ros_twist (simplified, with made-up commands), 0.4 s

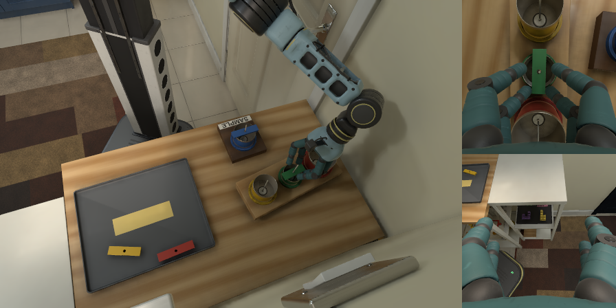R 391 -289 248, 60 48 -65, 59 -81 -5, 112, tips 19 -66 131, 19 66 131, -19 66 131, -19 -66 131. L 205 649 86, 31 -32 -90, -72 -70 0, 30, tips 19 23 131, 19 -23 131, -19 -18 134, -19 17 133. Base. Camera 546 514 734, -45 -7 -89, -27 96 6

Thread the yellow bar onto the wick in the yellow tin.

right_twist: {linear: {x: 0.000, y: 0.000, z: 0.000}, angular: {x: 0.00, y: 0.00, z: 0.00}}
right_gripper: {position: 0.112}
right_thumb: {thumb_x: 0.000, thumb_y: 0.000, thumb_z: 0.000}
right_index: {index_x: 0.000, index_y: 0.000, index_z: 0.000}
right_middle: {middle_x: 0.000, middle_y: 0.000, middle_z: 0.000}
right_ring: {ring_x: 0.000, ring_y: 0.000, ring_z: 0.000}
left_twist: {linear: {x: 0.023, y: -0.023, z: 0.096}, angular: {x: 0.00, y: 0.00, z: -0.04}}
left_gripper: {position: 0.032}
left_thumb: {thumb_x: 0.000, thumb_y: -0.003, thumb_z: 0.000}
left_index: {index_x: 0.000, index_y: 0.006, index_z: 0.000}
left_middle: {middle_x: 0.000, middle_y: -0.014, middle_z: -0.002}
left_ring: {ring_x: 0.000, ring_y: 0.018, ring_z: -0.003}
cmd_vel: {linear: {x: 0.000, y: 0.000}, angular: {z: 0.000}}
